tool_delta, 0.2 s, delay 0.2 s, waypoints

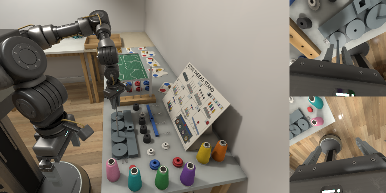R -207 408 280, 0 100 0, -4 0 -100, 110. L -156 579 743, 0 100 0, -57 0 -82, 26. Base. Camera 675, 0 57 82, 100 -1 0

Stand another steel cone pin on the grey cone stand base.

R499500500 L464501440500500500500 B500500500
